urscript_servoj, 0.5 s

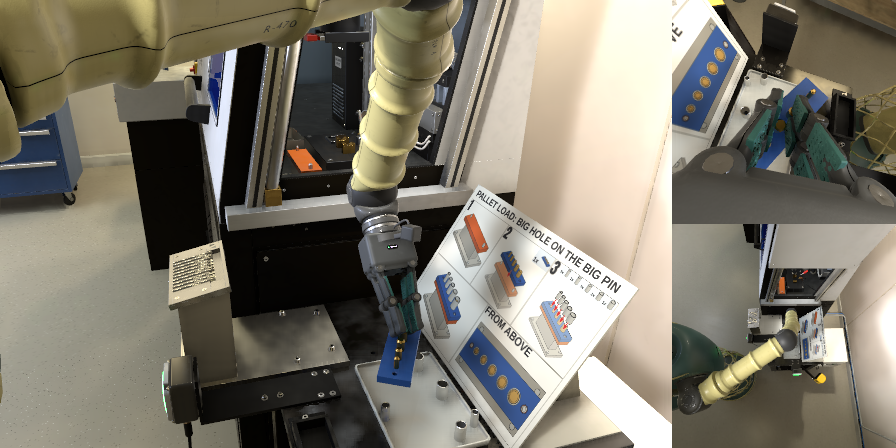R joints 103 -8 33 79 -60 -84 -6, 701 -16 146, -23 -66 -71, -94 33 0, 15. Torso joints 784. Camera 205 -518 630, 53 74 -41, 81 -59 0
servoj([1.7896, -0.1343, 0.5798, 1.3712, -1.0438, -1.4626, -0.1023])
rq_move(222)
set_torso([0.784])

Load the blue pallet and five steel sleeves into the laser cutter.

servoj([1.7781, -0.0992, 0.6144, 1.2481, -0.8273, -1.5758, 0.0568])
rq_move(238)
